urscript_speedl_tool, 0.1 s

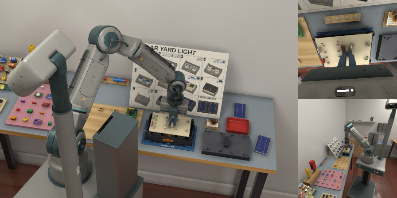R 141 1376 1322, 0 100 -1, 99 0 -17, 7. Base. Camera 1453, 2 69 73, 100 -3 0

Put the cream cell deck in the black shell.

speedl(in_tool([0.000, -0.001, 0.018, 0.00, 0.00, 0.00]), a=5)
rq_move(255)
set_base([0.000, 0.000, 0.00])
